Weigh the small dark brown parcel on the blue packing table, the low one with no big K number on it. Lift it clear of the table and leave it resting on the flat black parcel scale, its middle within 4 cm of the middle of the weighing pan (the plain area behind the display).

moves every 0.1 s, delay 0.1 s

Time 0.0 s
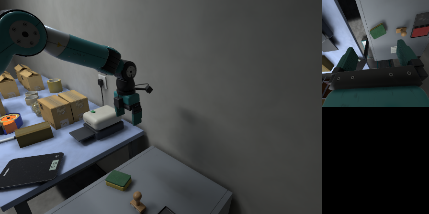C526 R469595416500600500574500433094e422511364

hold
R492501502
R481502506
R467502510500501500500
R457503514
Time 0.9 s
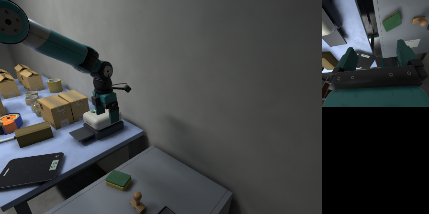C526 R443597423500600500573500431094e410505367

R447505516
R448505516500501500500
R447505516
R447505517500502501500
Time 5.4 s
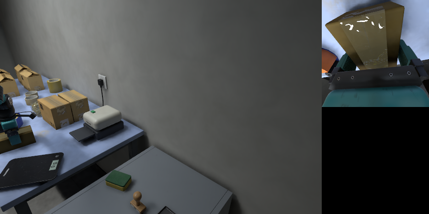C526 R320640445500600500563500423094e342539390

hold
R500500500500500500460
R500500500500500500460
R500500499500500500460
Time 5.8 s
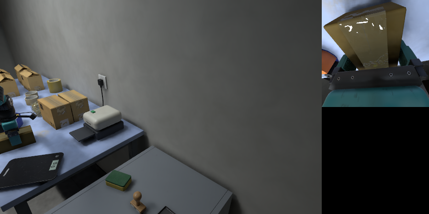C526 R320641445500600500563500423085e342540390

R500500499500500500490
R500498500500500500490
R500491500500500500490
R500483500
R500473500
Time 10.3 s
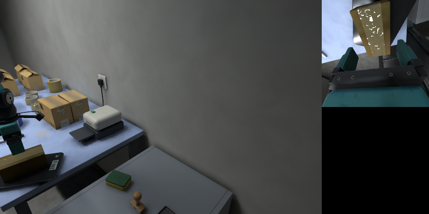C526 R363614398500600501563501423094e367494367

R500487500
hold
hold
R500500500
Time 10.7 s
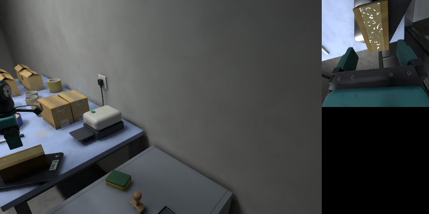C526 R363609398500600500563500423094e367490362

hold
hold
hold
hold
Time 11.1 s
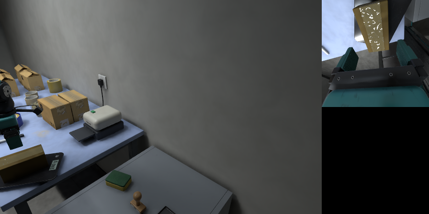C526 R363609398500600500563500423094e367490362

hold
hold
hold
hold
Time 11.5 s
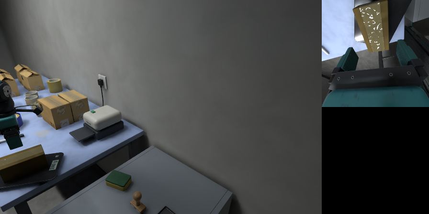C526 R363609398500600500563500423094e367490362

done
